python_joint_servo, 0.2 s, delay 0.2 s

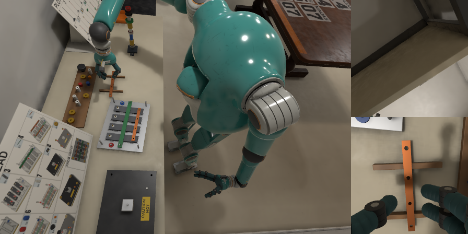R joints 81 72 -80 112 -98 73 -107, 438 -257 858, 5 -1 -100, 97 -23 6, 26, tips 0 -22 146, 12 20 147, -12 21 147. L joints -11 4 36 25 -42 104 -107, 102 322 610, 97 -19 14, 7 81 58, 126, tips 0 75 145, 12 -74 147, -12 -74 147. Torso joints 469. Base. Camera 381 390 1544, -24 -44 -86, -95 29 12
right.servo_j([1.409, 1.254, -1.400, 1.961, -1.712, 1.266, -1.862])
right.gripper.move(0.026)
right.move_thumb(0.000, -0.022, 0.146)
right.move_index(0.012, 0.020, 0.147)
right.move_middle(-0.012, 0.021, 0.147)
left.servo_j([-0.196, 0.077, 0.624, 0.433, -0.729, 1.808, -1.871])
left.gripper.move(0.126)
left.move_thumb(0.000, 0.075, 0.145)
left.move_index(0.012, -0.074, 0.147)
left.move_middle(-0.012, -0.074, 0.147)
torso.move(0.469)
base.move(0.000, 0.000, 0.000)

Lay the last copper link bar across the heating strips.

right.servo_j([1.338, 1.266, -1.422, 1.921, -1.755, 1.199, -1.942])
right.move_index(0.012, 0.021, 0.147)
